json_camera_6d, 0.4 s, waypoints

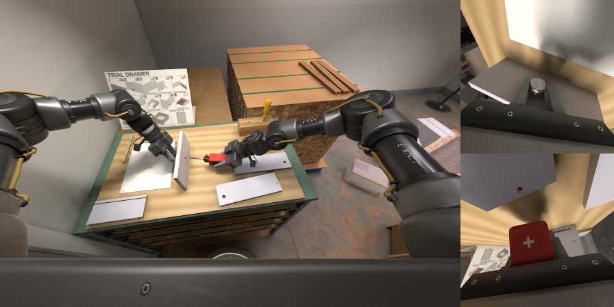R -55 35 689, -76 36 54, -6 79 -61, 42. L -238 26 677, 46 71 53, -5 -58 81, 30. Base. Head 0 52. Camera 1512, 0 -61 -79
{"right": {"position": [-0.055, 0.035, 0.689], "rotation": [0.642, 0.502, 0.579, -0.064, 0.788, -0.613], "gripper": 0.042}, "left": {"position": [-0.238, 0.026, 0.677], "rotation": [-0.885, 0.401, 0.238, -0.045, -0.581, 0.812], "gripper": 0.030}, "base": [0.000, 0.000, 0.000], "head": [0.000, 0.909]}

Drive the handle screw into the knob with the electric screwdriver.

{"right": {"position": [-0.064, 0.038, 0.685], "rotation": [0.637, 0.494, 0.592, -0.033, 0.784, -0.620], "gripper": 0.032}, "left": {"position": [-0.230, 0.025, 0.677], "rotation": [-0.880, 0.399, 0.257, -0.037, -0.596, 0.802], "gripper": 0.000}, "base": [0.000, 0.000, -0.001], "head": [0.000, 0.909]}
